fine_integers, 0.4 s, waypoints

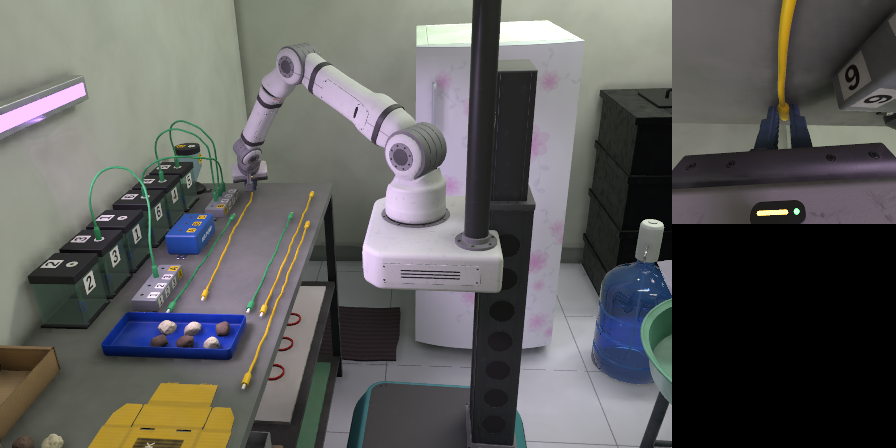R 626 -467 816, 21 -61 -76, 94 33 0, 12. Base. Camera 7 1367 1518, 17 -90 -41, -99 -16 -5
62599,-46723,81566,14534,20564,-5340,1187,0,0,0

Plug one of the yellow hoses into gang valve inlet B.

62265,-46477,82744,14926,20476,-5268,38,7,0,2
